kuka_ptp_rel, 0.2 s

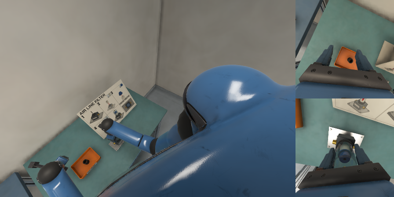R joints -26 7 91 0 -98 167, 437 -38 937, 0 0 -100, 63 -78 0, 58. L joints 4 -10 122 -12 -85 -157, 461 286 1039, 44 24 -86, 47 -88 0, 69. Torso joints 845. Base. Camera 86 -48 1763, 46 -39 -80, -65 -76 0

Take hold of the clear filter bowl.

R: PTP_REL {A1 0.04, A2 -0.05, A3 0.07, A4 0.06, A5 0.00, A6 -23.03}
L: PTP_REL {A1 -0.03, A2 -0.07, A3 0.10, A4 -0.02, A5 -0.01, A6 0.03}
